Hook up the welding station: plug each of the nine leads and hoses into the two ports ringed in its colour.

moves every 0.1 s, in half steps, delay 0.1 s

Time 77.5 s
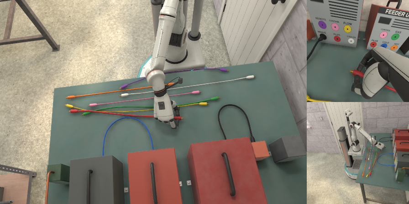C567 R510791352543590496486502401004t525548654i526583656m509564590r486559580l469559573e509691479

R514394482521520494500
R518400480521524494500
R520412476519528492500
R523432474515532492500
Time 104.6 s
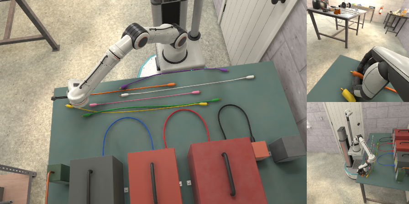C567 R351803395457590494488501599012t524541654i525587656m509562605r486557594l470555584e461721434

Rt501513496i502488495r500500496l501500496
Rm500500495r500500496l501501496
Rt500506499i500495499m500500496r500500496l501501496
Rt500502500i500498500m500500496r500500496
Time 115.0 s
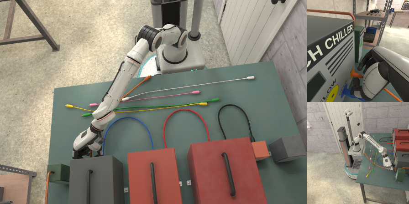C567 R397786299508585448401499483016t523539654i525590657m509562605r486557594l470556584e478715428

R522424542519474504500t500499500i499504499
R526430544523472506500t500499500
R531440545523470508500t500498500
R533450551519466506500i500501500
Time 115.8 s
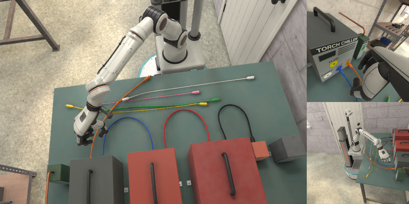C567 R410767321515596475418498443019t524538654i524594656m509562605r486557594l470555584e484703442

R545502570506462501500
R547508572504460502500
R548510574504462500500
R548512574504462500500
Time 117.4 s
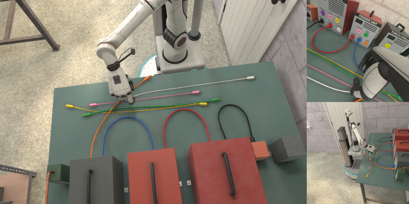C567 R452777386524597504519499402019t524538654i524594656m509562606r486557594l470555584e504691476

R533506553510474475500
R526512542510478477500
R519522528508484483500
R512528515505490489500
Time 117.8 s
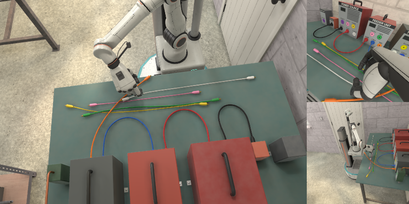C567 R458779395535593512533500406019t524538654i524594656m509562606r486557594l470555584e501691474

R505524506503494494500
R500512502
hold
hold
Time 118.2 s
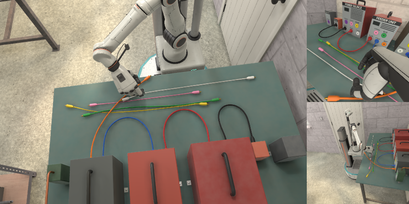C567 R459783397538591515536500407019t524538654i524594656m509562606r486557594l470555584e498692472

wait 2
R502500500
R502500498
hold
R500500500
hold
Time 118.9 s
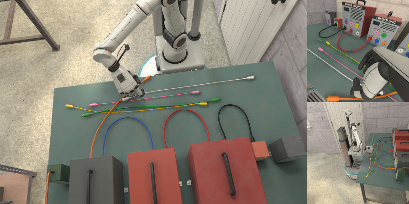C567 R459783396538591515536500407019t524538654i524594656m509562606r486557594l470555584e498692471

hold
R506508516500494500500
R509518533500488500500
R515530551500482500500
R518536562500476500500
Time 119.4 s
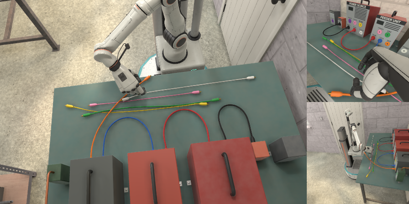C567 R460786401537591517542500409019t524538654i524594656m509562606r486557594l470555584e498692472

R519544570500472500500
R519548568502474500500t500504500i500498500
R516548559502478500500t501509500i501492500
R512544543502482500500t500501500i500499500
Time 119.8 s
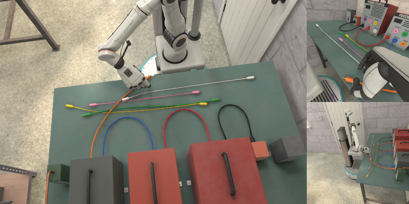C567 R464797417532592524560500420013t524542654i525592656m509562605r486557594l470555584e498692473

R508538523t500503498i500497498m500500497r500501497l500501498
R503530510502496500500t500501500i500496500m499500500r499500500l500500501
R500516502502498500500i500496501m500500501l500500501
Rt500502501i500497501r500500501
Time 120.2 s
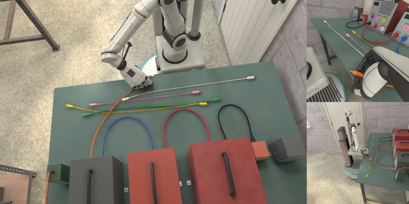C567 R465804421532591526563500423009t524545654i525588656m509561604r486557593l470555584e496692472

Rt500503500i501497500
Rt500503500i501495500
Rt500503500
Rt500503500i500495500
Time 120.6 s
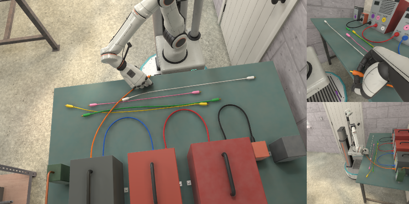C567 R465804421531591527563501423004t525547654i526584657m509562605r486557594l470555585e495692471

Rt500499500i500499500
Rt500504498i500495497m500500497r500500497l501500498
Rt501509496i502491495m500499495r500500496l501501496
Rt501511495i502490494r500500496
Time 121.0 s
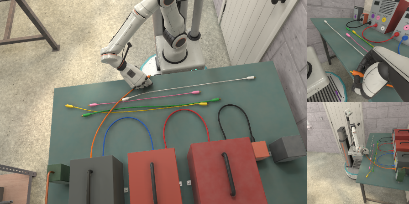C567 R465804421531591527563501423002t525548654i526581656m509562604r486557592l470555583e495692471

Rt501507497i501495497m500500495r500500496l501501496
Rt500505499i500496499m500500495r500500496l501501497
Rm500500496r500501496l501501497
Rm500500496r500501496l500501497
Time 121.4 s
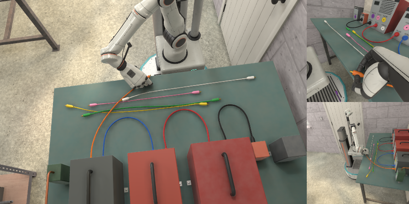C567 R465804421531591527563501423001t524549654i526581656m509561596r486557586l470557578e495692471

R502496500m500500496r500501496l500501497
R502480500500504500500m500500496r499501496l500501497
R500458498498508500500m500501496r499501497l500501497
R499436486496516504500
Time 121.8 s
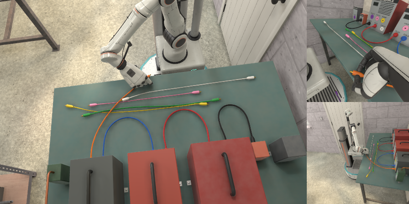C567 R465801420532591526562501421001t524549654i526582657m509561592r486558582l470559574e496692472

R497424474493524511500m500502498r500502498l500501498
R499426468491528513500t501506497i501494497m500502499
R498434462491530515500t501507497i501493497r500502499
R498446456493532515500t502508496i502492496
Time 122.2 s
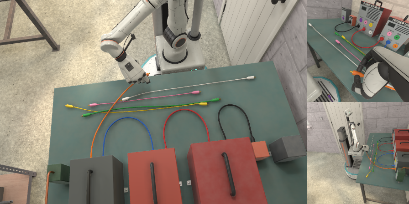C567 R465785414528595515547500411002t524549654i526581656m509564589r486560580l469560572e508691479

R497452452493532513500t502509496i502491496
R497458446495534511500t502511495i502490495
R496466442497536508500
R496472438497536506500t501512495i501489494
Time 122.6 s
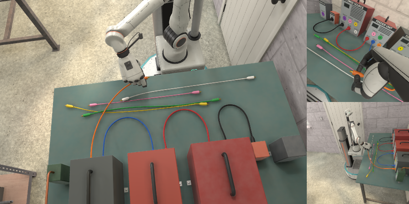C567 R464775403523597506523501403002t525549654i526581656m509564589r486561580l469560572e519691486

R496476438497536506500
R493480434496538504500
R495484434498538500500
R495488434498536500500
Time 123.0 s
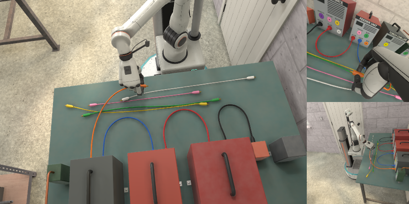C567 R462770386522598499492501400002t524550654i526581656m509564589r486561580l469560572e520692490

R495490432496536500500
R495488432496538500500
R495488434498538500500
R495488434498538500500
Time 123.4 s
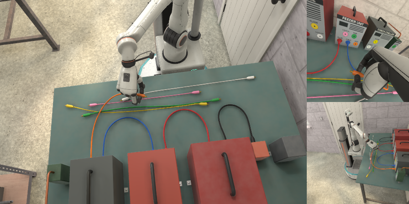C567 R461767373522597493468501405002t524550654i526581656m509564589r486561580l469560572e518692490

R495488432496536502500
R495490432496536502500
R495488430496538500500
R497492432496536500500
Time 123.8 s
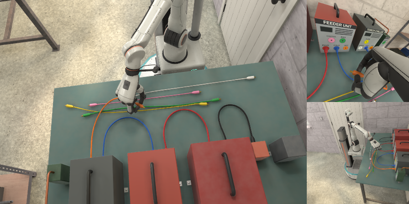C567 R460764358520597486443500418002t524550654i526581656m509564589r486561580l469560572e514691487

R497496434496536500500
R496502436496536498500
R496508440494536497500
R496518444492536497500
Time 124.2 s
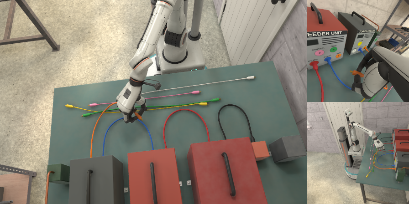C567 R459764342518596477421500439002t524550654i526581656m509564589r486561580l469560572e508691476

R497526448490534497500
R497536454487534495500
R500546458487534495500
R500554462485532495500
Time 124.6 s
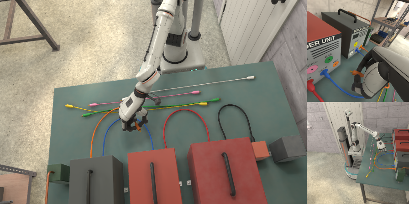C567 R458771331514593465408500461002t524550654i526581656m509564589r486561580l469560572e506692467

R499562466481532496500
R499566466481532496500
R500566464484530498500
R504562459486524497500
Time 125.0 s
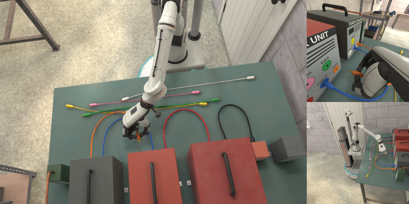C567 R458783323509588453402500481002t524550654i526581656m509564589r486561580l469560572e505693460

R504552461490518499500
R503538468494514501500
R504522476t502510496i502490496r499501499
R501510488498504500500t502509497i502492497
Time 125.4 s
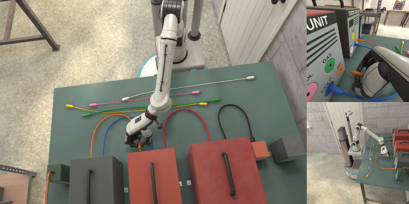C567 R459793313503584446400499493002t524550654i526581656m509564589r486561580l469560572e504697446

Rt501505498i501495498m500500499
R500496502500500500500
hold
hold
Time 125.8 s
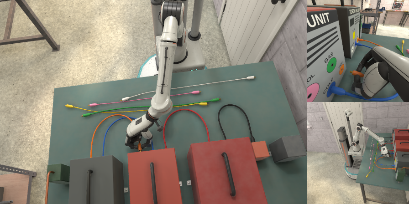C567 R459794313503584446400499494002t524549654i526581657m509564588r485561579l469560572e504698446

hold
hold
R498498504
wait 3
R502498484
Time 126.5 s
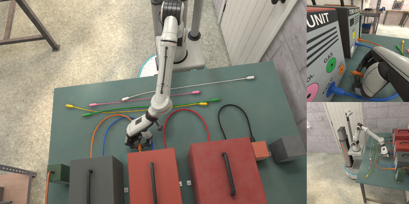C567 R458794313503584446400499494002t524549654i526581657m509564588r485561579l469560572e504698446

R505498467
R505500465
R503498474m500500501
R502496484
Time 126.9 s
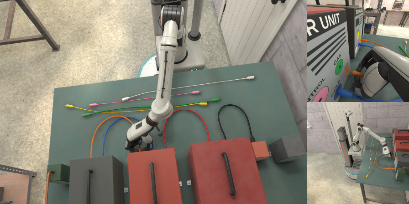C567 R459794307503584447400500494002t524549654i526581657m509564588r485561579l469560572e504700441

R503496492
R502498496
R500498496
R500498496
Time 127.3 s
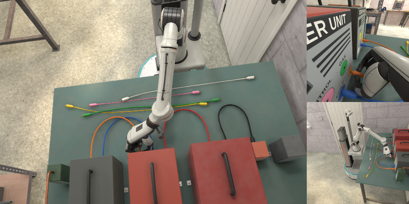C567 R459794304503584446400500494002t524549654i526581657m509564589r485561579l469560572e504701439

R502496496
R502494498t502506498i501494497
R502492498t502507497i501492496
R502488498t502508497
